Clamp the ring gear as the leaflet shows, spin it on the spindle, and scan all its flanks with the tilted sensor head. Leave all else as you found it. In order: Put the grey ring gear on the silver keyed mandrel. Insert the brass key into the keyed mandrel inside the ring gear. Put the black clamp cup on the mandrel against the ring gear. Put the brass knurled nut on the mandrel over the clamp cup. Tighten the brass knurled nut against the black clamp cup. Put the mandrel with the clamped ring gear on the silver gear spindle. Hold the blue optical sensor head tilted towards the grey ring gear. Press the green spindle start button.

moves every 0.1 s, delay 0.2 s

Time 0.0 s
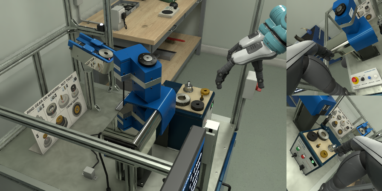C535 R606655530500600500400500508096t515488623i521606624m504606625e702608538 L570619433500600500600500492096t515512623i521394624m504394625e600611370

hold
R500498500 L500498500
R501493500e500502506 L501493500e502494500
R501487500e500500510 L502487500e503488501
R501482500e499494510 L502481500e504484501
R501478500500500500500e498490509 L501477500e505481503
R500473500e498488508 L500474500e507479504
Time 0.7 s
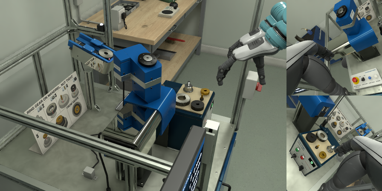C535 R607651530500600500400500508096t515488623i521606624m504606625e702608540 L571615433500600500600500492096t515512623i521394624m504394625e600608371

R500476500e498487507 L500476500e506480503
R500480500e498486506 L500479500500500501500e504482502
R500480500e499485505 L500480500e504482502
R500480500e499485504 L500481500e504483502
R500482500e499485504 L500482500e503483502
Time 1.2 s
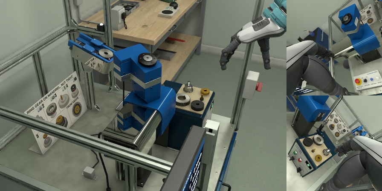C535 R607638530500600500400500508096t515488623i521606624m504606625e701600544 L571601433499600500600501492096t515512623i521394624m504394625e604596373

R500481500e498484504 L499481500e503482502
R500479500e498484504 L499479500e504481503
R500478500e498485504 L500478500e504481503
R499480500e498485504 L500480500e503482502
R499480500e498484504 L500480500e503481502
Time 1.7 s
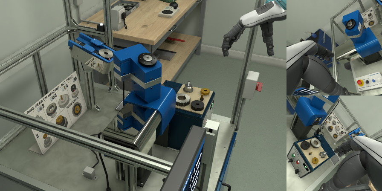C535 R607628530500600500400500508096t515488623i521606624m504606625e700594546 L571592433500600500600500492096t515512623i521394624m504394625e606588373

R499480500e498484503 L499480500e503481502
R500481500e498485503 L499481500e503482502
R500482500e498485503 L500482500e502483502
R500480500e497485503 L500480500e503482502
R499480500e497486504 L499481500500500499500e503482502
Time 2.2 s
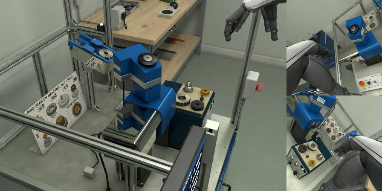C535 R607617530500600500400500508096t515488623i521606624m504606625e699585548 L571581433499600500600501492096t515512623i521394624m504394625e607578375

R499483500e497487504 L499484500e501483501
R499489500e498490504 L499488501e499487499
R500495500e498497503
Re498503502
R500499500
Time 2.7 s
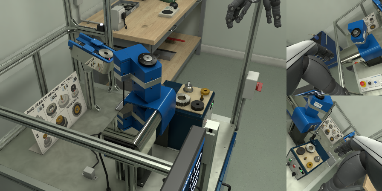C535 R606609530500600500400500508096t515488623i521606624m504606625e698578550 L571573433500600500600500492096t515512623i521394624m504394625e608569375

hold
hold
hold
L500500500
L498503500500501500500
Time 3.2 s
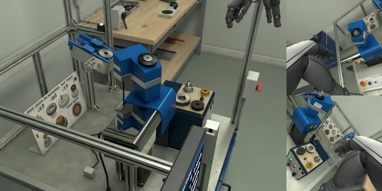C535 R606609530500600500400500508096t515488623i521606624m504606625e697579551 L570573433500600500600500492096t515512623i521394624m504394625e608569375

L495509500499502499500
L493515501498504499500
L491522501497506498500
L489529502497508498500e491521498
L487535502496509498500e490529499
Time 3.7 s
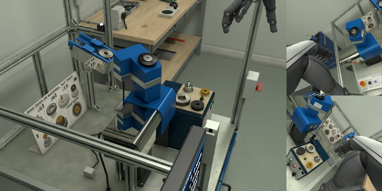C535 R606609530500600500400500508096t515488623i521606624m504606625e697579551 L568578434501600498599498487096t515512623i521394624m504394625e607571375

L486541502496511497500e489533501
L487548503496512497500e490537498
L489555503495513497500e491539496
L490561502495514496500e494545495
L491566501495514496500e496547496
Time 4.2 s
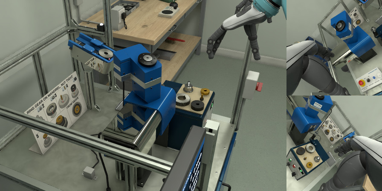C535 R606609530500600500400500508096t515488623i521606624m504606625e697579551 L562599435505599490595492469096t515512623i521394624m504394625e602587374

L493574497494511496500e500552495
L496583492493505497500e504556493
L499588490494499498500e508557491
L501587491498492501500e513558490
L500579496506484506500e519558490
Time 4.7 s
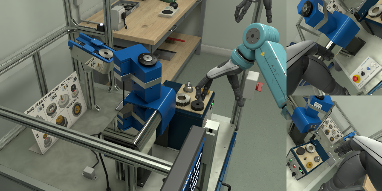C535 R606609530500600500400500508096t515488623i521606624m504606625e697579551 L558639433509597477587482454096t515512623i521394624m504394625e601613371

L499565503515477511500e525557489
L500552507522474514500e529554488
L502542506527474514500e534552486
L505533504529476514500e539549486
L509526501530477514500
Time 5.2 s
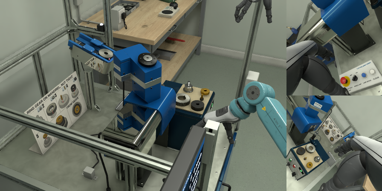C535 R606609530500600500400500508096t515488623i521606624m504606625e697579551 L558675434498600502599502486096t515512623i521394624m504394625e611643365

L514519500530480513500
L518512497529482512500
L521506496528485511500
L523502494527487511500
L526498493525490510500
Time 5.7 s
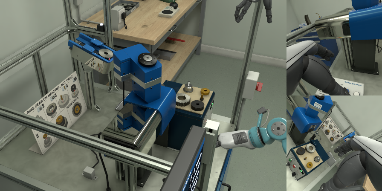C535 R606609530500600500400500508096t515488623i521606624m504606625e697579551 L564685435468582547593519530096t515512623i521394624m504394625e634666358

L528495492523492509500
L527493492522494507500e540510488
L526493493520496506500e536506489
L525492494517497506500e534504491
L523492494514498505500
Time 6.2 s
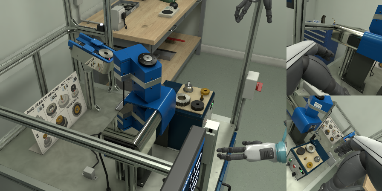C535 R606609530500600500400500508096t515488623i521606624m504606625e697579551 L577682432449550570585513552096t515512623i521394624m504394625e658675351

L520492495512499504500
L517493496510499503500
L513495497508500502500
L509496498505500501500
L505498499503500501500
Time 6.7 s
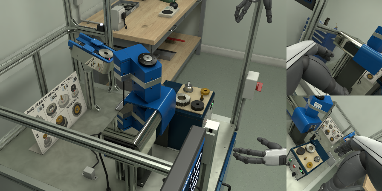C535 R606609530500600500400500508096t515488623i521606624m504606625e697579551 L588677429444529578582507556096t515512623i521394624m504394625e674676347

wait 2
L500500500
hold
B501501500
B507506500
B518516500
